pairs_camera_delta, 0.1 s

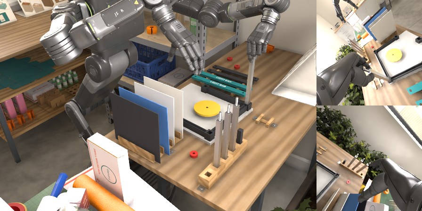R 82 -131 1028, 5 83 56, 76 33 -56, 96, tips 15 -12 123, 21 106 124, 4 106 125, -13 107 122, -28 104 102. L 365 -182 1278, 4 83 55, 67 -43 61, 3, tips 16 -34 124, 16 -58 125, 7 -45 63, -10 -43 56, -22 -42 51. Base. Camera 1629, -5 -83 -56

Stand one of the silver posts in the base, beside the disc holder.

R: position x=+0 y=+0 z=+0 thumb thumb_x=+0 thumb_y=+0 thumb_z=+0 index index_x=+0 index_y=+0 index_z=+0 middle middle_x=+0 middle_y=+0 middle_z=+0 ring ring_x=+0 ring_y=+0 ring_z=+0 little little_x=+0 little_y=+0 little_z=+0 | L: position x=+0 y=+5 z=+3 grip=-3 thumb thumb_x=+3 thumb_y=-25 thumb_z=-10 index index_x=+5 index_y=+26 index_z=-12 middle middle_x=+0 middle_y=+0 middle_z=+0 ring ring_x=+0 ring_y=+0 ring_z=+0 little little_x=+1 little_y=+1 little_z=+0 | base forward=+0 left=+0 turn_left=+0.0
